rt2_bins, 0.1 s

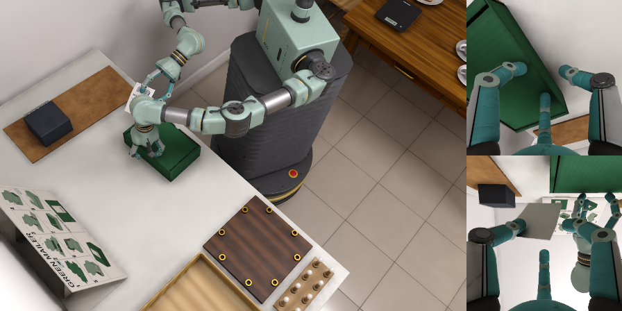R 588 -6 174, 83 36 -43, -15 88 45, 60, tips 0 -38 147, 33 19 147, -33 19 147. L 657 170 92, 4 2 -100, 90 43 5, 54, tips 0 33 147, 33 -18 148, -31 -16 147. Base. Camera 836 962 1489, -29 -41 -86, -91 39 11

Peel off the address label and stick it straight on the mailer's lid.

0 126 137 127 128 129 125 147 128 127 127 128 128 128 128 128 128 128 128 133 128 128 128 161 128 128 128 126 129 128 128 128 128 128 128 128
